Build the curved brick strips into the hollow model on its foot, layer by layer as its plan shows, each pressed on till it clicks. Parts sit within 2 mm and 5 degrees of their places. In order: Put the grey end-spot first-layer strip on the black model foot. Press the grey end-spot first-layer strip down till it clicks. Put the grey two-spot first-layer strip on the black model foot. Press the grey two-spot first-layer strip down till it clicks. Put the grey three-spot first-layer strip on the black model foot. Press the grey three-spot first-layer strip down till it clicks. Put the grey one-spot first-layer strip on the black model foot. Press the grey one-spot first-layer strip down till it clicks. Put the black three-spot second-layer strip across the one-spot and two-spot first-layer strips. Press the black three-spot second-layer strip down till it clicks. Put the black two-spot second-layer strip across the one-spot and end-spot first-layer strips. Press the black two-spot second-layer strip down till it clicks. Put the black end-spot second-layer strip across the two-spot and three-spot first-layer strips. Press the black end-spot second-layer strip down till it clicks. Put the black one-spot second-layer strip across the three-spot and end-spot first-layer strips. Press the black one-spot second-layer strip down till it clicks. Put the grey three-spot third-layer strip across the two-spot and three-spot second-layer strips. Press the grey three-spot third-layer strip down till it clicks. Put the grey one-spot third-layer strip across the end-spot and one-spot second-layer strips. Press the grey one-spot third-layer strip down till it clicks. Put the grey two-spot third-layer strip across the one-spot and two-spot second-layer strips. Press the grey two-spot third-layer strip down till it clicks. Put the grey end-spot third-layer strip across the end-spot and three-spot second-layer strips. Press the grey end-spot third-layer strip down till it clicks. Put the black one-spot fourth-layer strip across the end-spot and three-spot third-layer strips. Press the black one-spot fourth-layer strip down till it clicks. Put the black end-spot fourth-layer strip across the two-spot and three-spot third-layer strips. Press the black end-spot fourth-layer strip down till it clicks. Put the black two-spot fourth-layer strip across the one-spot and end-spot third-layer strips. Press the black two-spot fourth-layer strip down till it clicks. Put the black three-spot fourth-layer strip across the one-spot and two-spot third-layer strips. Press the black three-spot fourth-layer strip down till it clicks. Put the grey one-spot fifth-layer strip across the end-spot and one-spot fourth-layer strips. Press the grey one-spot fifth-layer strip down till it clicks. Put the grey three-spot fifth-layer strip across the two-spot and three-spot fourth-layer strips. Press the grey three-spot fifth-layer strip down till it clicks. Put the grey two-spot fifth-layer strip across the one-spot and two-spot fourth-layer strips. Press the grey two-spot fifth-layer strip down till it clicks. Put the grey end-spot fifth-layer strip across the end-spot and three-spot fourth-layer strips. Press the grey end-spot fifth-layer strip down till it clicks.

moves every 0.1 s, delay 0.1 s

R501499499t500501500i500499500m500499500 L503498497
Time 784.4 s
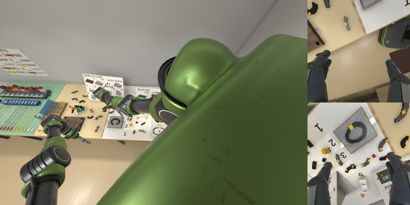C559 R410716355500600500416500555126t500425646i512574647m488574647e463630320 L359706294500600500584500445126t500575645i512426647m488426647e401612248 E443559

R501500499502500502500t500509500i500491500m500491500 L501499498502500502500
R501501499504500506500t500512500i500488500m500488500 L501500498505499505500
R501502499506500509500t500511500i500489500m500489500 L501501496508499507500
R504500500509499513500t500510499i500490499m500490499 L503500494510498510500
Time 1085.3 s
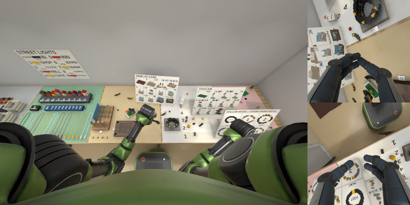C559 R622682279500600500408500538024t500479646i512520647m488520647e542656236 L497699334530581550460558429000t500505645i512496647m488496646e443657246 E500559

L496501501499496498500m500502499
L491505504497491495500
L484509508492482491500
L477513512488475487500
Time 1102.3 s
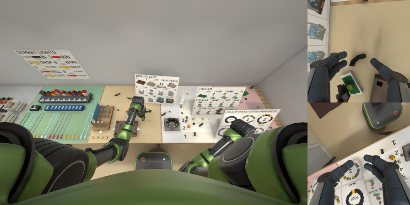C559 R622682279500600500408500538024t500479646i512520647m488520647e542656236 L474722351511594532495532406052t500535646i512466647m488467647e448654267 E500559

L490509511495543516500t500498499i500502499m500502499
L493510510489541515500t500494498i500505499m500505499
L495511506485535512500t500497500i500502500m500502500
L497509504483528510500t500495499i500504499m500504499
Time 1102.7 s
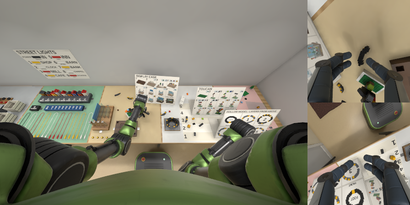C559 R622682279500600500408500538024t500479646i512520647m488520647e542656236 L471725355509597524446525419034t500526645i512475646m488475646e451652274 E500559

L498507502484520507500t500496499i500504499
L499504501487514505500t500500501i500501500m500500501
L499502500492508503500t500498500i500502500m500501500
Lt500499501i500501501m500501501
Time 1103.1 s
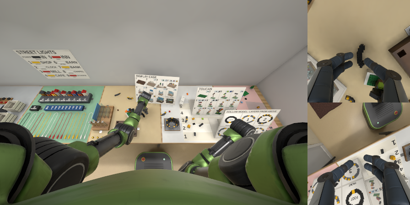C559 R622682279500600500408500538024t500479646i512520647m488520647e542656236 L470728356503600505425505435025t500521645i512479646m488478646e456646286 E500559

Lt500498500i500501500m500502500
Lt500497499i500503499m500503499
Lt500499500i500501500m500501500
Lt500501500m500501500
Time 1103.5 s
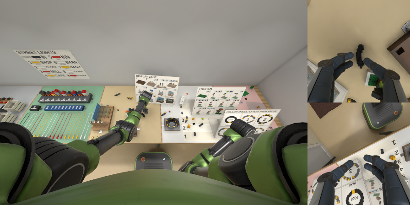C559 R622682279500600500408500538024t500479646i512520647m488520647e542656236 L470728356502600501422502437021t500519645i512481646m488480646e457645289 E500559

hold
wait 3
L499507499500499501500
L499514499
L499519499
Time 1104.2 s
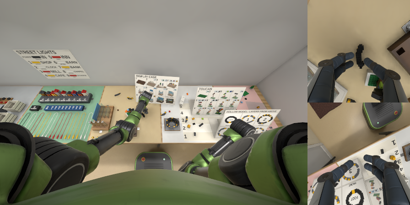C559 R622682279500600500408500538024t500479646i512520647m488520647e542656236 L470729356501600501423502437023t500520645i512481646m488481646e457644289 E500559

L499519499
L499516499501500500500
L499512499
hold
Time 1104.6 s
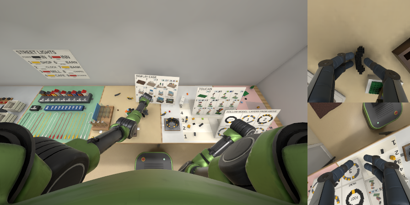C559 R622682279500600500408500538024t500479646i512520647m488520647e542656236 L470735356501600501423502436023t500521645i512481646m488481646e458642292 E500559

hold
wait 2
Lt500496500i500504500m500504500
hold
Li500504500m500504500
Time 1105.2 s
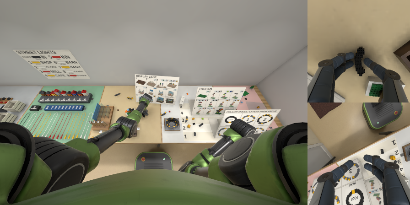C559 R622682279500600500408500538024t500479646i512520647m488520647e542656236 L470737356501600502423502436022t500520645i512481646m488481646e458642293 E500559

Lt500496500i500504500m500504500
Lt500496500i500504500m500504500
Lt500496500i500504500m500504500
Lt500501500i500505500m500502500
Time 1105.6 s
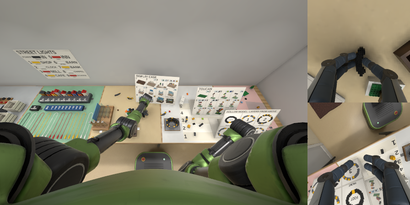C559 R622682279500600500408500538024t500479646i512520647m488520647e542656236 L470737356501600502423502436013t500516645i512486646m488486646e458642293 E500559

Lt500498499i500501499
Lt500496498i500502498m500503498
Li500501499m500503499
L500501499t500495499i500502500
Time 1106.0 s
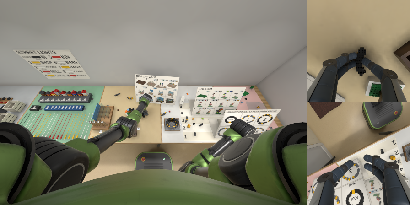C559 R622682279500600500408500538024t500479646i512520647m488520647e542656236 L470737356501600502423502436012t500516645i512487646m488487647e458642293 E500559

L500503499
Li500503499
hold
L500504500
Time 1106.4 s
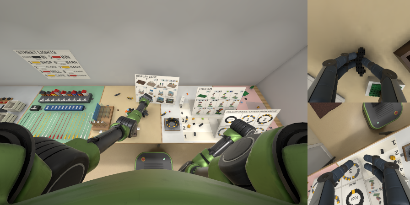C559 R622682279500600500408500538024t500479646i512520647m488520647e542656236 L470737356501600502423502436011t500515645i512487647m488487647e458641294 E500559

hold
hold
hold
R494507507497499498500t500499500i500501500m500501500 L500493499506500498500
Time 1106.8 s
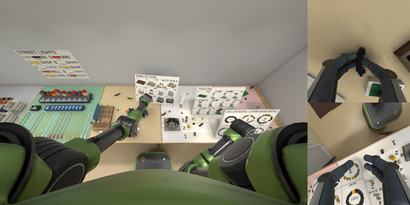C559 R622682279500600500408500538024t500479646i512520647m488520647e542656237 L470737357500600501423501436011t500515645i512487646m488487647e459641295 E500559

R489515516494498496500 L500483498512499496500
R479525528489496491500 L501471496517492494500
R472532536485493484500 L502463494519483492500
R464535544484488475500 L505463492518473489500
